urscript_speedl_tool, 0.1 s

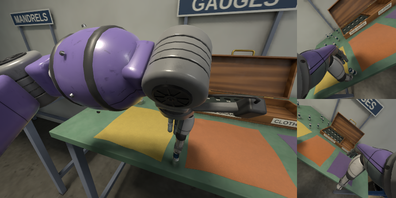R 413 19 54, 0 100 0, 30 0 96, 96, tips 15 -12 123, 21 106 124, 4 106 125, -13 107 122. L 78 225 232, 0 100 0, -30 0 -96, 45, tips 15 -17 124, 21 -77 125, 4 -77 125, -12 -78 122. Base. Head 17 26. Camera 323, 0 44 90, 100 0 0

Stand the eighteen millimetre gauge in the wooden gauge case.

speedl(in_tool([0.000, 0.000, 0.000, 0.00, 0.00, 0.00]), a=5) # right
rq_move(0) # right
set_thumb([0.000, 0.000, 0.000]) # right
set_index([0.000, 0.000, 0.000]) # right
set_middle([0.000, 0.000, 0.000]) # right
set_ring([0.000, 0.000, 0.000]) # right
speedl(in_tool([0.000, 0.001, 0.036, 0.00, 0.00, 0.00]), a=5) # left
rq_move(136) # left
set_thumb([0.000, 0.000, 0.000]) # left
set_index([0.000, 0.000, 0.000]) # left
set_middle([0.000, 0.000, 0.000]) # left
set_ring([0.000, 0.000, 0.000]) # left
set_base([0.000, 0.000, 0.00])
set_head([0.00, 0.00])
